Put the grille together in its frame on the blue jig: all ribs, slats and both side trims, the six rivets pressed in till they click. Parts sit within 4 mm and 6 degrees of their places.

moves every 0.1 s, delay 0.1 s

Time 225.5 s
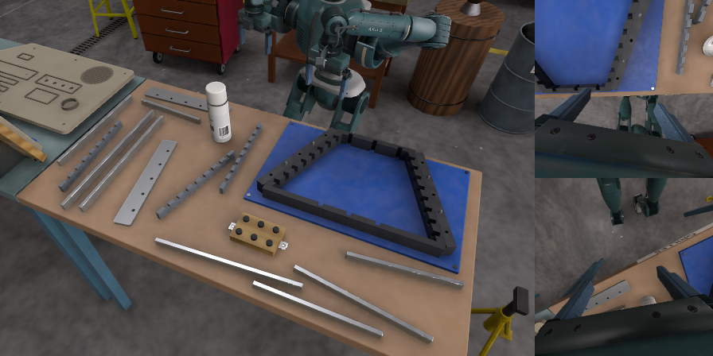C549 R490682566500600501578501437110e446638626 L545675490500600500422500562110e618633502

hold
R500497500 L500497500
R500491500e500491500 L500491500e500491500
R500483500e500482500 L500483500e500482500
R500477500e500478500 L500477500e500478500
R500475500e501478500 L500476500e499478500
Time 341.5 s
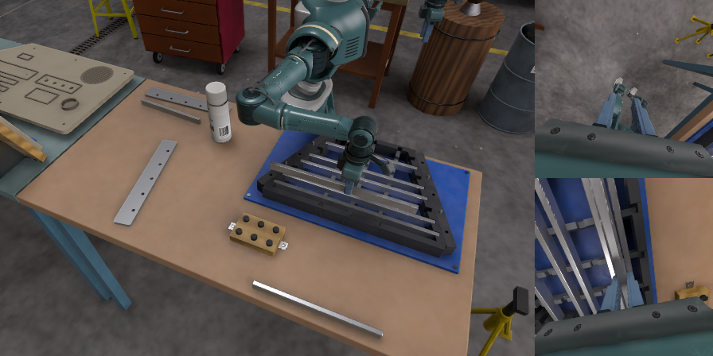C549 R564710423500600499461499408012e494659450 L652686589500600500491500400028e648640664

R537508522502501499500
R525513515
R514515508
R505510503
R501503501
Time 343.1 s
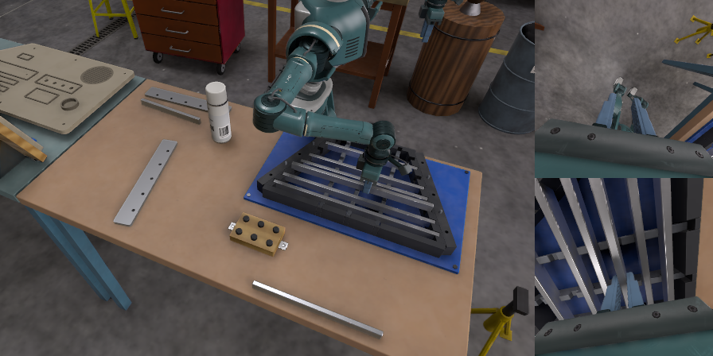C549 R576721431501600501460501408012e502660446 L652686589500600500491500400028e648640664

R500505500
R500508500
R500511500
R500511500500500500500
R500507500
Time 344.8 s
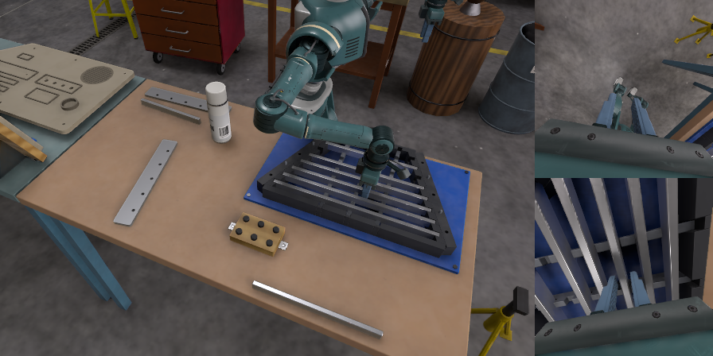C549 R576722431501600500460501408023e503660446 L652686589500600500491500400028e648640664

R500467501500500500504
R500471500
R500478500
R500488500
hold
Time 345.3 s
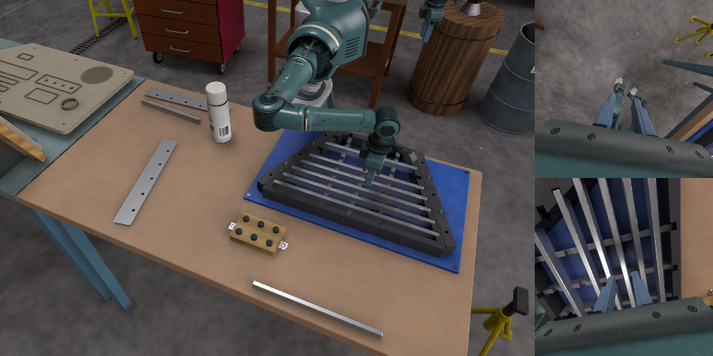C549 R576709431501600500460500408027e502659446 L652686589500600500491500400028e648640664

hold
hold
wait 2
B504500500
B516501500
B532502499
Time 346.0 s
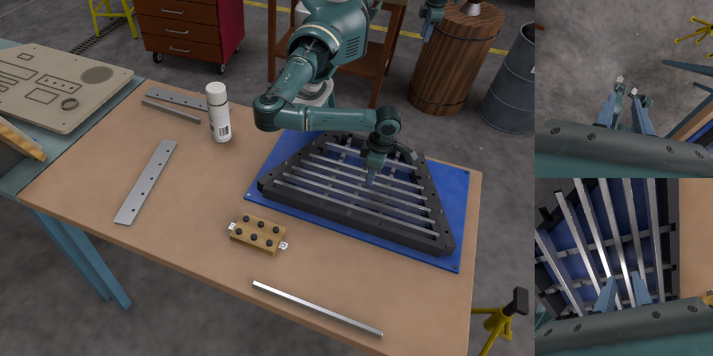C549 R578708430501600500460501408027e505659445 L653686588500600500491500400028e650640662

B545503499
B550503499
B548503499
B540502499
B526502500
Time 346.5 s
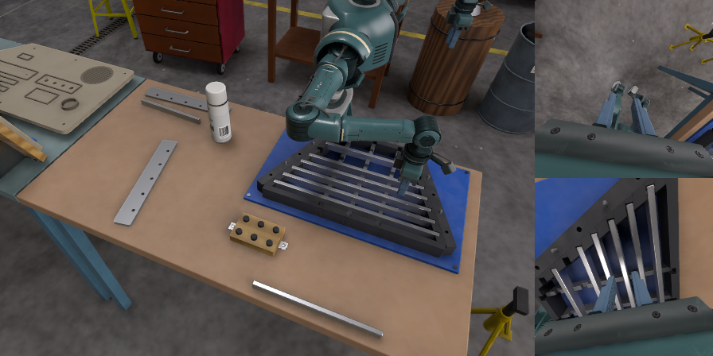C549 R601709419500600500459500409027e527659435 L678686577499600500491500400028e674640652

B510501500
hold
hold
hold
hold
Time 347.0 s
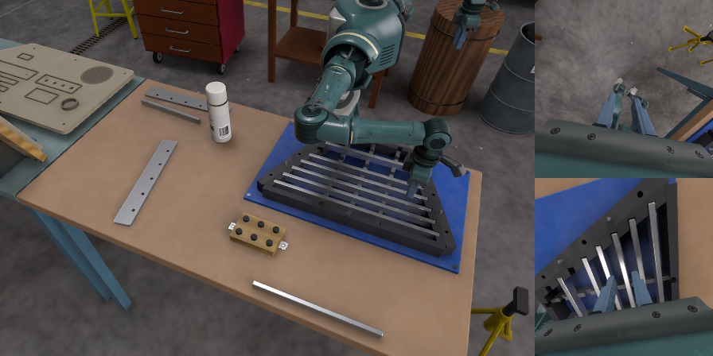C549 R603709418501600500459501409027e529659434 L679686577500600500491500400028e676640651

hold
hold
R492500493499500500500
R483501486498500500500
R473501478497500499500
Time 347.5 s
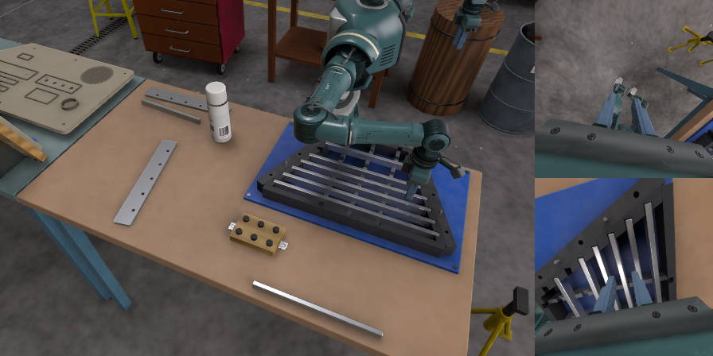C549 R600709415501600499459499409027e527659435 L680686577500600500491500400028e676640651

R466500473496499499500
R462501469496499499500
R460501467496499499500
R459501467496500499500
R460501468495500499500e482502514
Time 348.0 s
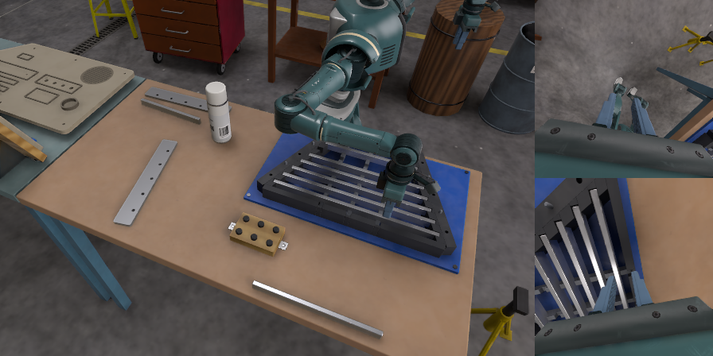C549 R579709398503600492460494408027e514657443 L679686577500600500491500400028e676640651

R460501468495499499500
R460500467496499499500
R459501467496500499500
R460501467495500499500
R460501468495499499500
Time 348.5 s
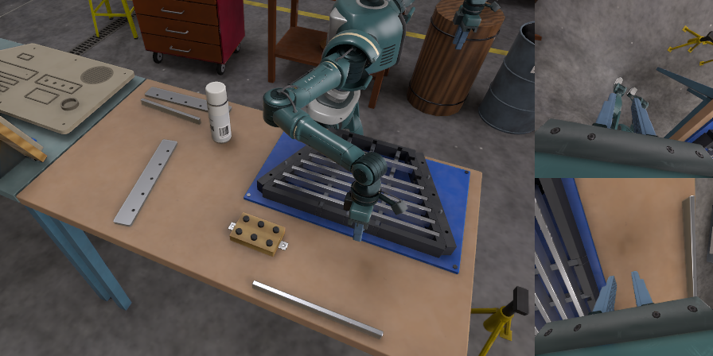C549 R557710380506598484461487409027e508657449 L679686577500600500491500400028e676640651

R460501468495499499500e498504501
R460501467495500499500e501506498
R461501467495500499500
R462504468496499499500
R463508468496499499500
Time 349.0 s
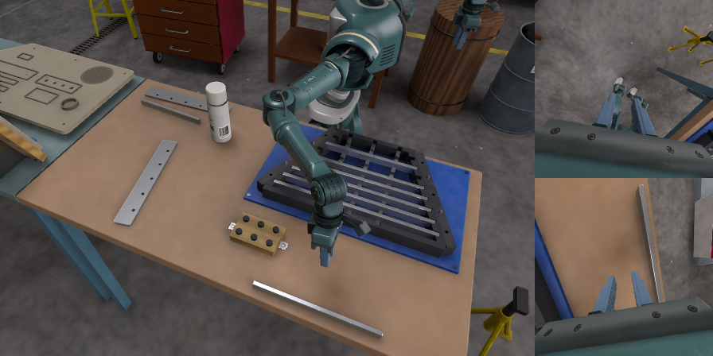C549 R535711361509597476462481410027e510658447 L679686577500600500491500400028e676640651

R470515469496499499500
R478522472497500499500
R489523480498500500500
R497520489
R500511495
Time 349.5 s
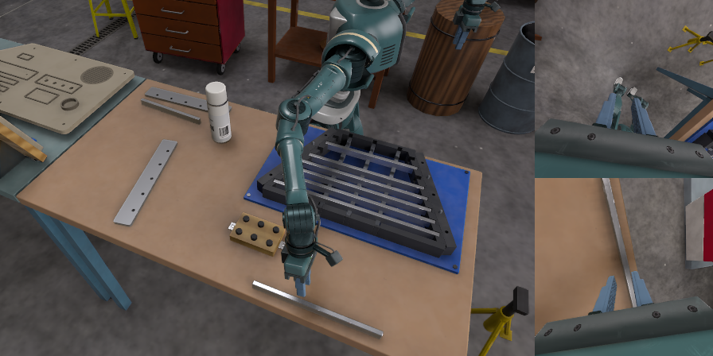C549 R525721349510595472462477410027e519660439 L680686577500600500491500400028e676640651

R501503498
hold
hold
hold
R502511497
R503522494
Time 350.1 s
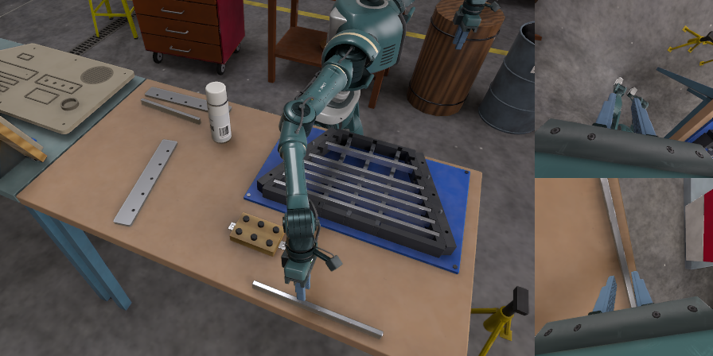C549 R525724348510595471462477410027e522661438 L679686577500600500491500400028e676640651

R503525492
R502521492
R501511495499500500500
hold
hold
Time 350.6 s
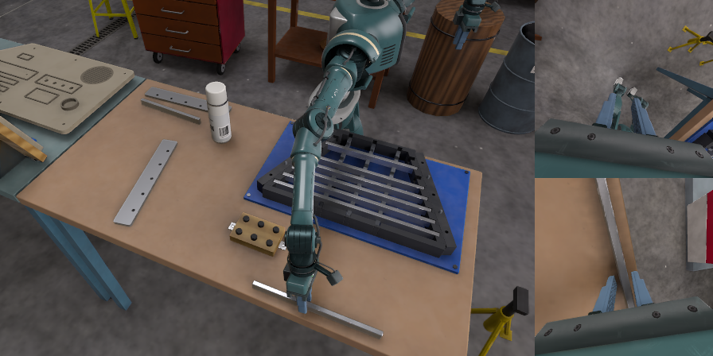C549 R526733345510595471462477411027e530662433 L680686577500600500491500400028e676640651

R500500500500500500472
hold
hold
hold
hold
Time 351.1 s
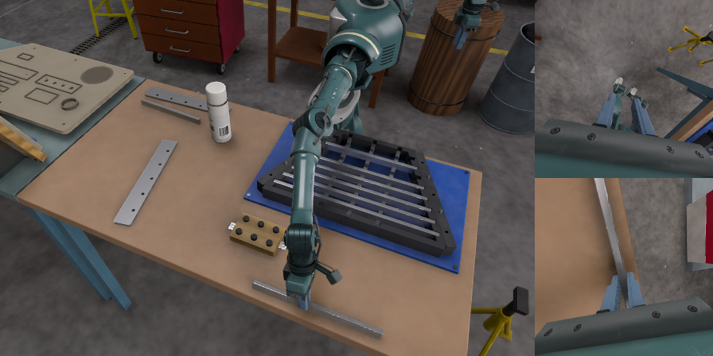C549 R526732345510595471462476411012e530662433 L680686577500600500491500400028e676640651

hold
R500493500
R500483500
R500471500
R501462500
R500460500
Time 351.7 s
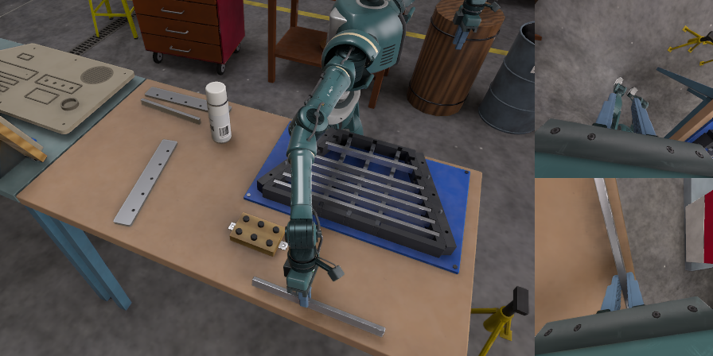C549 R526723345510595471462476410012e526661436 L679686577500600500491500400028e676640651

R499463500
R500470501
R500479501
R500489500
hold
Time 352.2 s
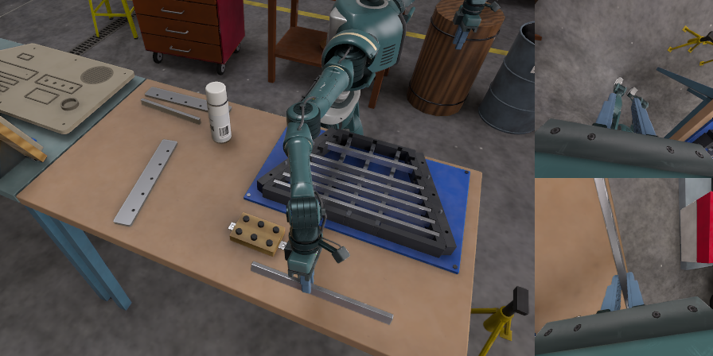C549 R526706345510595470462476411012e525659436 L679686577500600500491500400028e676640651

hold
hold
hold
B500501495
B500504485
B501506475
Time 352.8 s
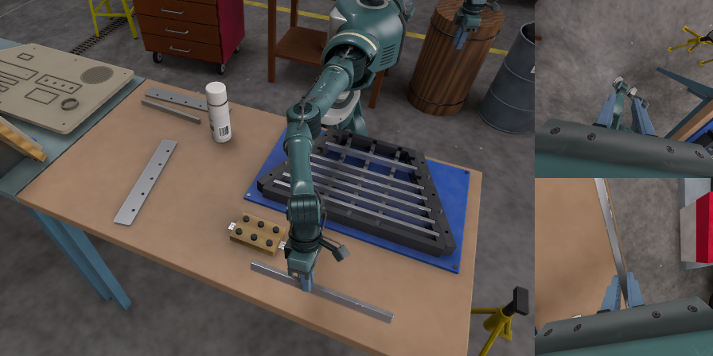C549 R524706346509595470461476411012e523659438 L680686576500600500490500401028e678640650

B502509465
B503511456
B503513447
B503514441
B504516434
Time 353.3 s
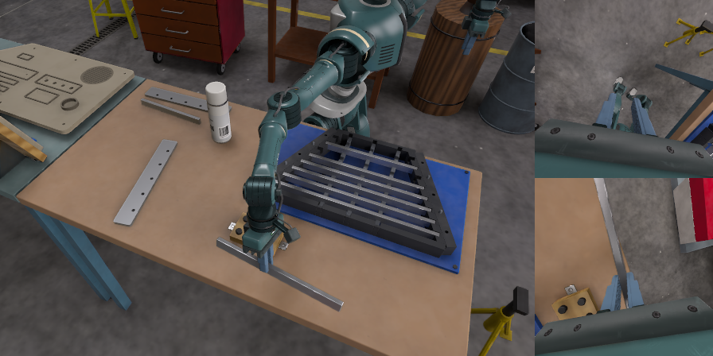C549 R494706362505595469447476418012e506659454 L685686563500600501474500403028e697640635

B505517429
B505518425
B504519423
B504519423
B505519423
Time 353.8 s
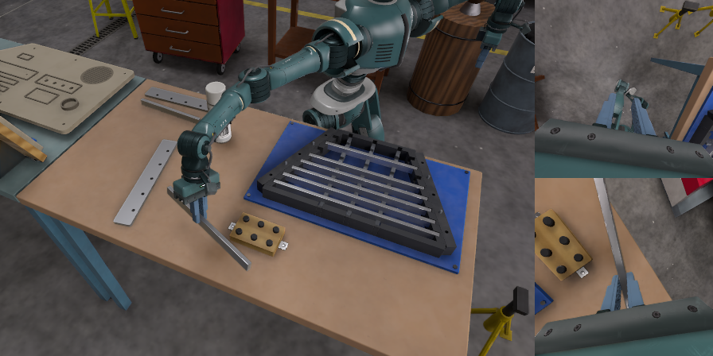C549 R449706401496595469426476437012e486659487 L689686540500600501448500415028e721640605

B505518424
B505517428
B504516432
B504515438
B503514445
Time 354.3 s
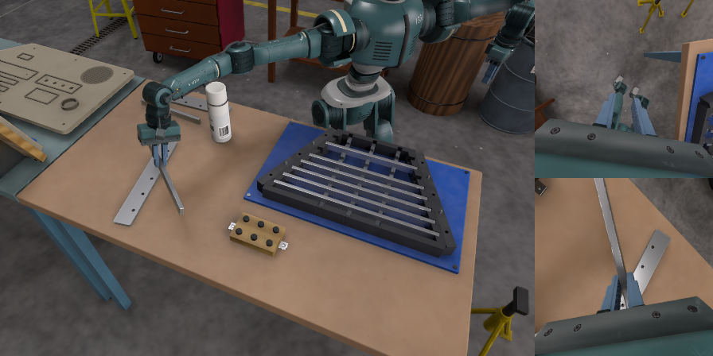C549 R417706450487595471412476459012e477659521 L686686517500600501426500433028e735640572

B503512454
B502509462
B501507472
B501504481
hold
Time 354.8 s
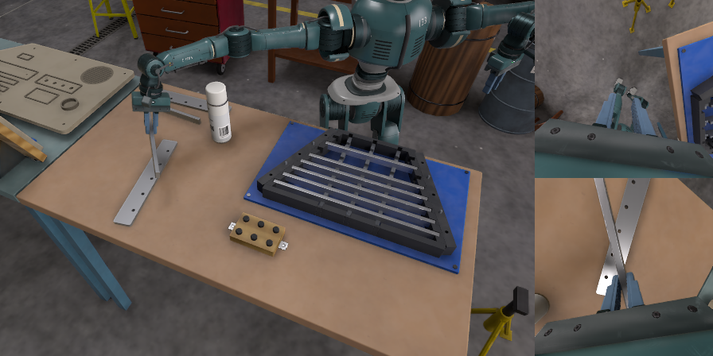C549 R406706480483595474407476473012e476659539 L682686506500600501417500444028e738640554

hold
hold
hold
hold
hold
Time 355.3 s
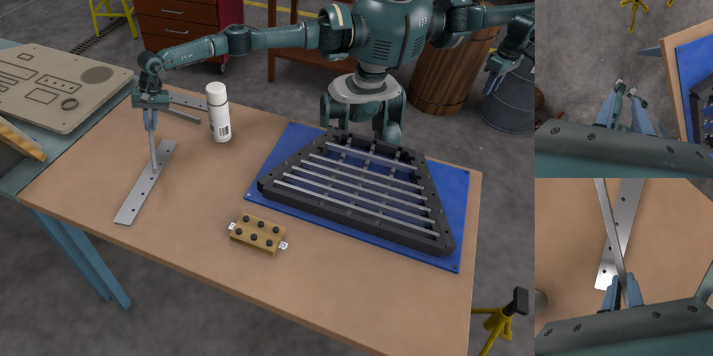C549 R405706481483595474407476474012e476659539 L682686505500600501416500445028e738640554

R509500493500499500500
R519500486500497499500
R529500479501495499500
R537500474501494498500
R542500471501493498500
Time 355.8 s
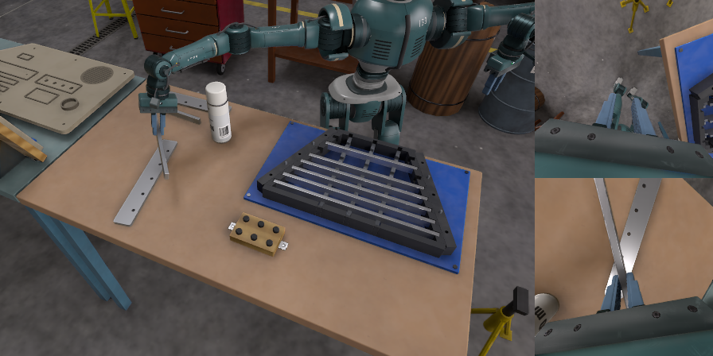C549 R418706472486596474408478467012e475659542 L682686505500600501417500445028e738640554

R543500471501493498500
R545500471501493498500
R546500471500493498500
R547500473500492498500
R547500474501492498500
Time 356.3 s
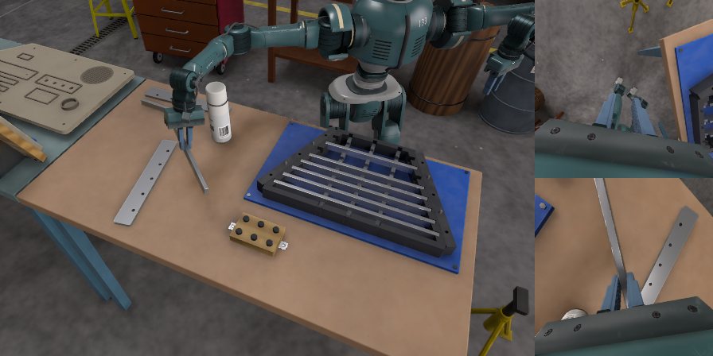C549 R443707457493596474413481455012e476659541 L682686505500600501416500445028e738640554

R548500475501492498500
R548501477501492498500
R550501478501492498500
R550500480501493498500
R550500482501493498500
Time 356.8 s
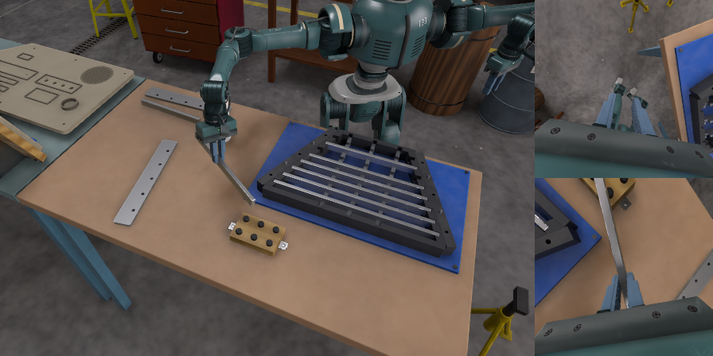C549 R470707444499597476420485442012e477659533 L682686505500600501416500445028e738640554

R551500484502492498500
R552500487502492498500
R553500490501492498500
R553500493501492498500e505497485 Le500501500
R554501496501492497500
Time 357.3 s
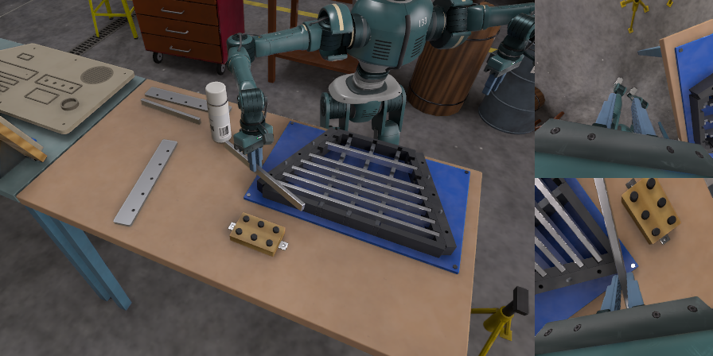C549 R499708438506598480429490430012e480659523 L682686505500600501416500445028e738640554

R554500500501492497500
R553501505502492498500
R553500510502492499500
R553500514502492498500
R552500518502493498500
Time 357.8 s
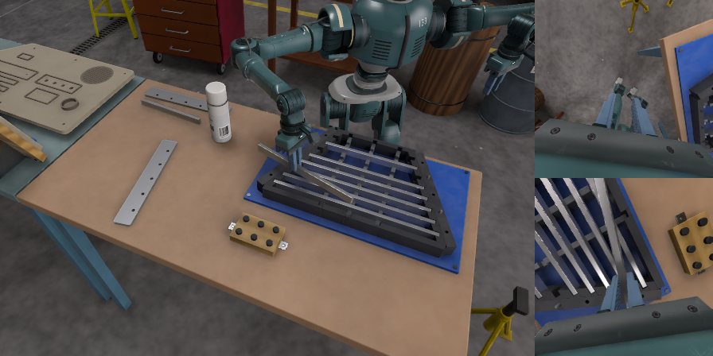C549 R529708442512598484441494420012e483659515 L682686505500600501416500445028e738640554

R550500520501493498500
R550500520501493498500
R550500520502493499500
R550501520502493499500e514496480
R550502520502493498500
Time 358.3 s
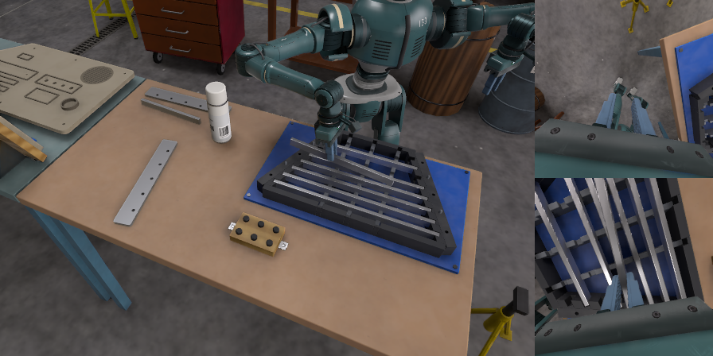C549 R557708454516598489452498413012e489658506 L682686505500600501416500445028e738640554

R548505519502493498500
R542509518501494498500
R529513512501496499500
R516515506
R507510503500499499500
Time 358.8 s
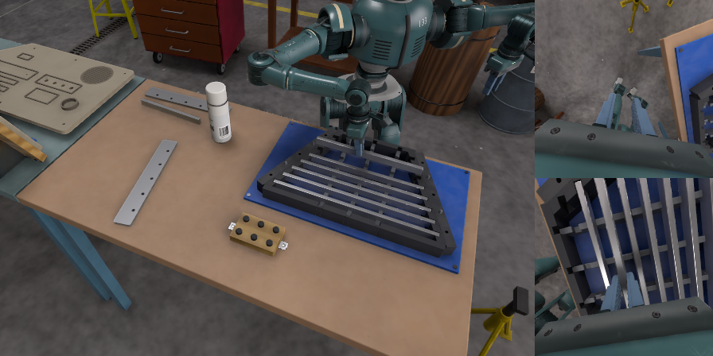C549 R576714462518598493460501409012e497660497 L682686505500600501416500445028e738640554

R501503501
hold
hold
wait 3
R500499499
hold
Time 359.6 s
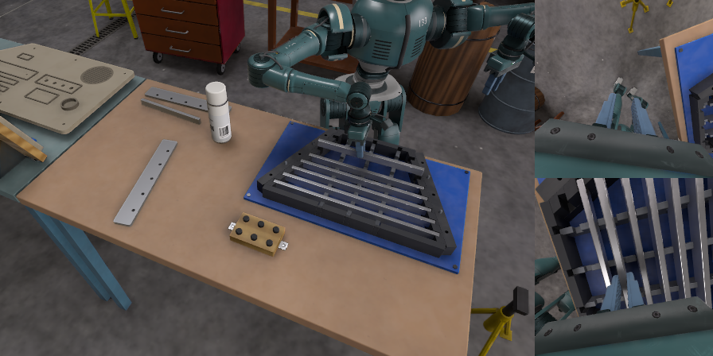C549 R576715462519598492460501408012e497660497 L682686505500600501416500445028e738640554

hold
R500500500
hold
R500501500
R501505499
R502510499
R501510500
R500508500
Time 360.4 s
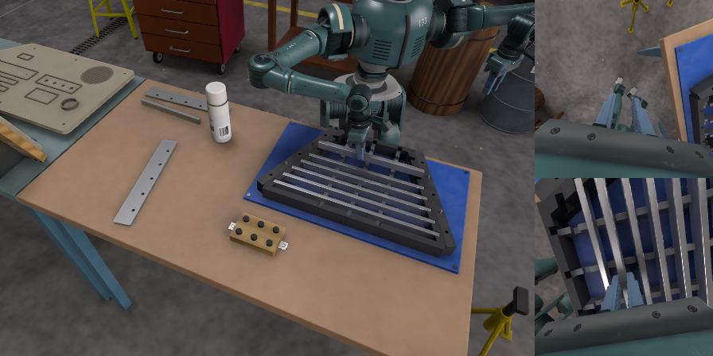C549 R577718462519598493460501408012e497662496 L682686505500600501416500445028e738640554

R498505501
R497503501
R498502501501500501500
R500503500
R500505500
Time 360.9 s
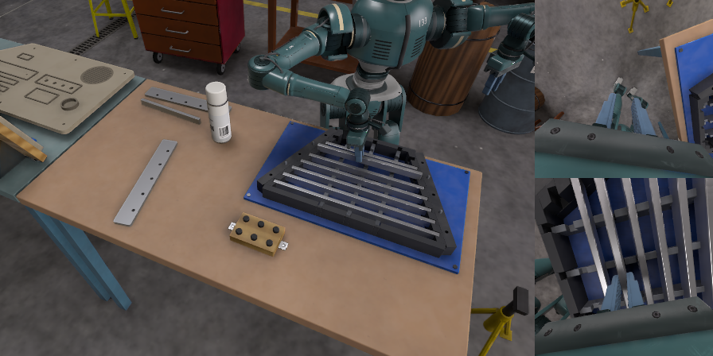C549 R576720462519598493460501408012e497662496 L682686505500600501416500445028e738640554

R500507500
R500510500
R500511500
R500507500
hold
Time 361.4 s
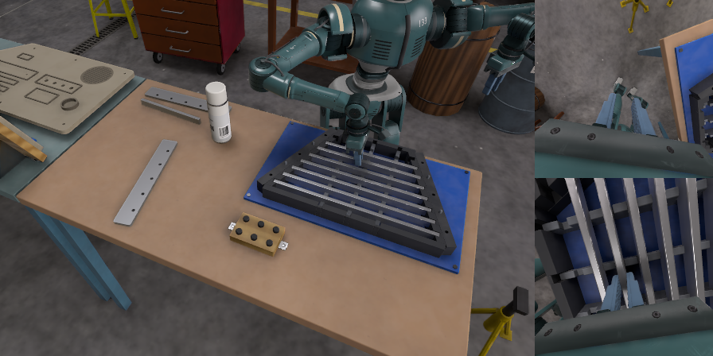C549 R576724462519598493460501408012e497664496 L682686505500600501416500445028e738640554

hold
R500502500500500500512
hold
hold
hold
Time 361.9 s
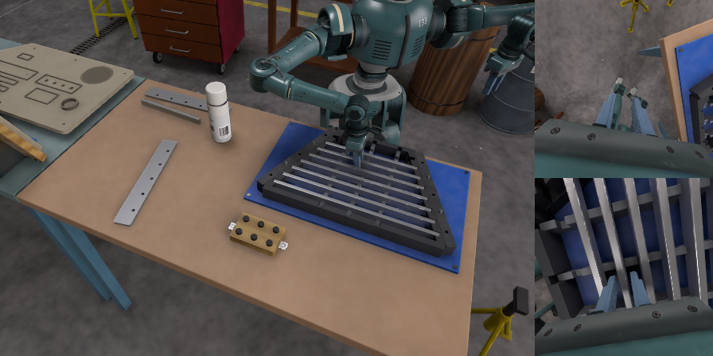C549 R576725462519598493460501408024e497664496 L682686505500600501416500445028e738640554

hold
hold
R500488500
R500475500500500500504e499488500
R499463499e498483500
R495456499
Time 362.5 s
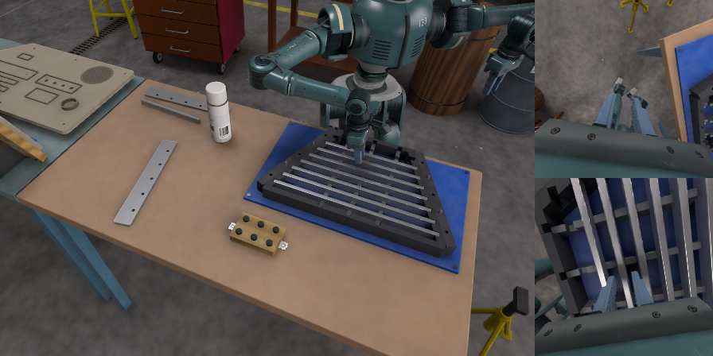C549 R576715462519598493460501408028e497660497 L682686505500600501416500445028e738640554

R488452496
R479454493501500501500
R467463489501500502500
R457476486501500502500
R451489484501500502500
